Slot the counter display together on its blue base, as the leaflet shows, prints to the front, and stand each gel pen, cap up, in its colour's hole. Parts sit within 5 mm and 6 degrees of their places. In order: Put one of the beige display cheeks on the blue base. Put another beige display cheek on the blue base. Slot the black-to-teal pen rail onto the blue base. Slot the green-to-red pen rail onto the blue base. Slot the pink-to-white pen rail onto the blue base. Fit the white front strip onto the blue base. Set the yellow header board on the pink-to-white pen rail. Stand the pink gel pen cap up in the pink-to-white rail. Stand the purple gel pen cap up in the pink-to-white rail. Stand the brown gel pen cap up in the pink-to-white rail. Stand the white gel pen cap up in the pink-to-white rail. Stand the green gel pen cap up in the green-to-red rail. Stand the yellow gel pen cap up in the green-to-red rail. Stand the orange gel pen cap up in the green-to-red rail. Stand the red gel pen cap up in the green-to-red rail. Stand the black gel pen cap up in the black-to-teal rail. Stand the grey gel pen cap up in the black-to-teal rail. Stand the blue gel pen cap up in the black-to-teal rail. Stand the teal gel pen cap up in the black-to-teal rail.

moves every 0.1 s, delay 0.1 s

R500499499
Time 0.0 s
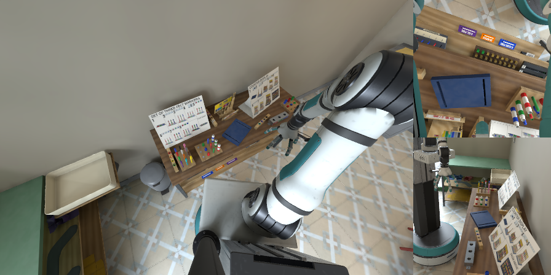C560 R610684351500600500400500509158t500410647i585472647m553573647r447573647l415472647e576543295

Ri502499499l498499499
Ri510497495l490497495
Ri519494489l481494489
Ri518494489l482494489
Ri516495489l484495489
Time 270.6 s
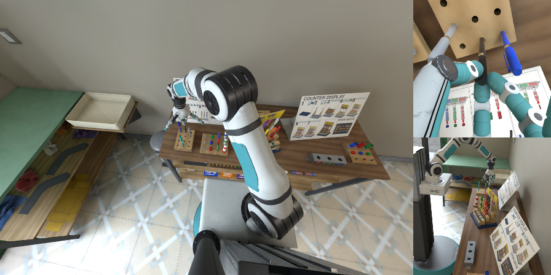C560 R467678379500600500478500597007t500488646i609464633m507509646r493509646l391465633e516558308

Ri494502505l506502505
Ri494502505l506502505
Ri494502504r505493495l506502504
Rt500509495i495502503l506502504
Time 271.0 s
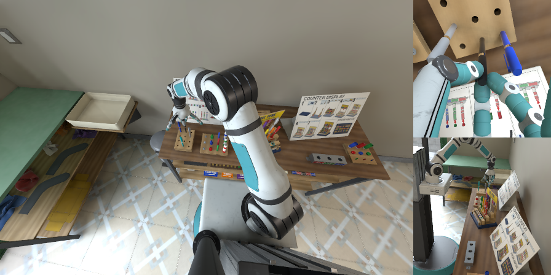C560 R467678379500600500478500597007t500489646i603466638m507509646r493509646l397467637e516558308

R501496499i496502502m494493495l506502504
R501490499i495502503l506502504
R501483499i494502503
R502477498i494502503m495493495l502501501
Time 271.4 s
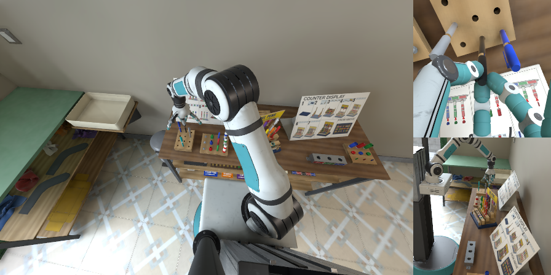C560 R467675379500600500478500597007t500488646i596469642m507509646r493509646l405469643e516557308

R508476496
R517480494500499500500i496501502
R529483491499498500500l502500500
R542482487499497500500
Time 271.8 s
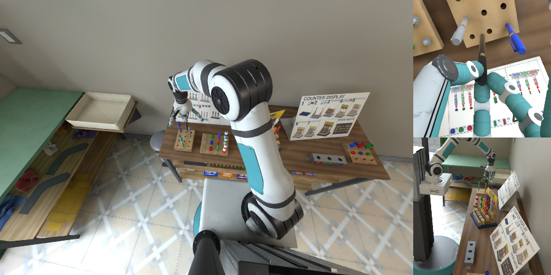C560 R470667378500600500477500597007t500488646i591470644m507509646r493509646l406470643e520552304

R551481484500497500500l503501501
R554480483500497500500l503501501
R555480482500497500500
R555479482500497499500
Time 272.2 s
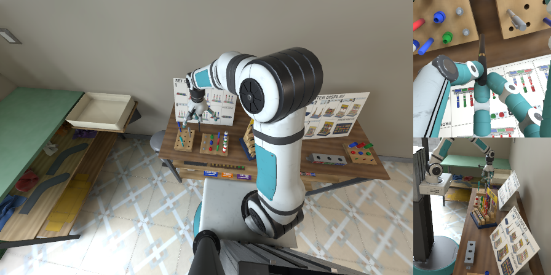C560 R494658371499600500472500596007t500488646i589471645m507509646r493509646l410471644e532542295

R555479483500497499500
R556480483499497499500
R556480482499496499500
R556480482500496499500
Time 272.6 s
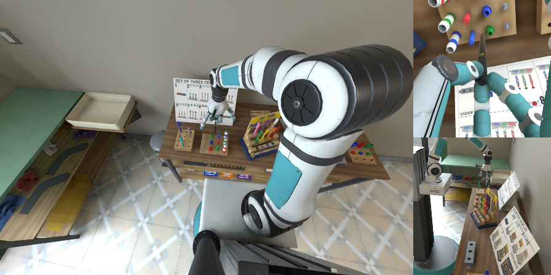C560 R518650364499600500467500595007t500488646i589471645m507509646r493509646l411471645e543534282

R556479483500497499500
R556479483499497499500
R556480483499497499500
R556480483500497499500
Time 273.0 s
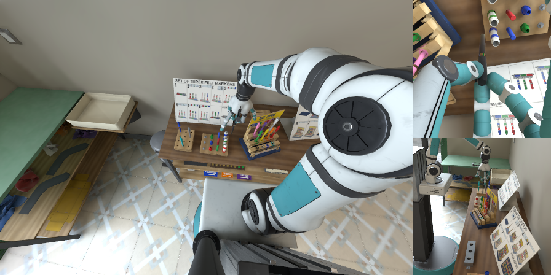C560 R542641357499600500463500593007t500488646i589471645m507509646r493509646l411471645e551531269

R556480483500497499500
R556480483499497499500
R555483484499496499500
R552489485500497499500
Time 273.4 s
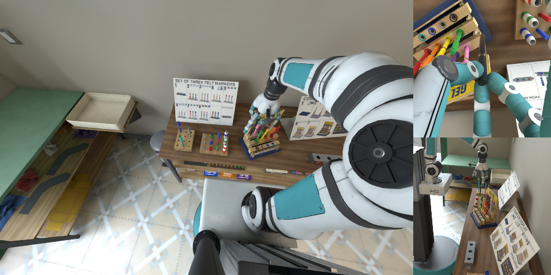C560 R566633350499600500458500591007t500488646i589471645m507509646r493509646l411471645e552530258

R541501488500498499500
R523517493
R510527498
R503530499
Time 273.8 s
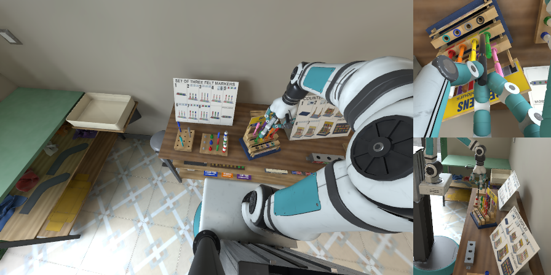C560 R580636346499600500456500590007t500488646i589471645m507509646r493509646l411471645e553530257

R501530499
R500529499
R501529500
R501530500
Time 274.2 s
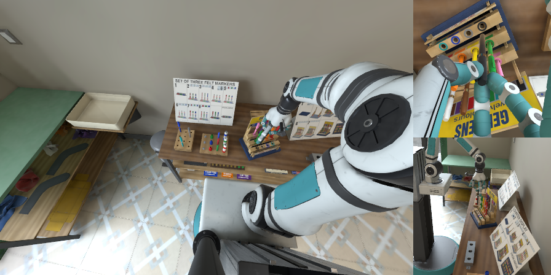C560 R580650345500600499456500590007t500488646i589471645m507509646r493509646l411471645e555530264

R501526499
R500519499
R500511499
hold
